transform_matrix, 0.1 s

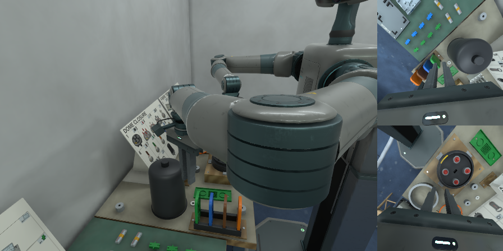R 392 -86 139, 0 0 -100, 83 56 0, 29. L 501 299 192, 0 -1 -100, 83 -56 0, 16. Base. Camera 373 785 601, 22 -88 -41, -97 -22 -4
right matrix: -0.558 0.830 -0.001 0.392 0.830 0.558 0.003 -0.086 0.003 0.000 -1.000 0.139; gripper: 0.029
left matrix: 0.560 0.828 -0.002 0.501 0.828 -0.560 -0.006 0.299 -0.006 0.001 -1.000 0.192; gripper: 0.016
base: 0.000 0.000 0.000

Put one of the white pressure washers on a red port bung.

right matrix: -0.557 0.830 -0.002 0.421 0.830 0.557 0.001 -0.150 0.002 -0.002 -1.000 0.141
left matrix: 0.560 0.828 -0.003 0.501 0.828 -0.560 -0.005 0.298 -0.006 0.001 -1.000 0.192
